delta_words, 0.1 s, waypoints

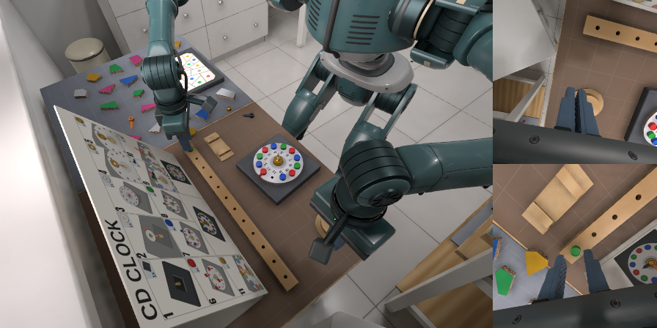R -186 526 459, 0 100 1, 8 1 -100, 25. L 126 474 171, 0 100 -1, -57 0 82, 3. Base. Camera 1332, -5 81 58, 100 6 0

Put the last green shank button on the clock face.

R right 2 down 16 near 1 tipaway 0 L away 1 tipaway 0 open 3 B500500500
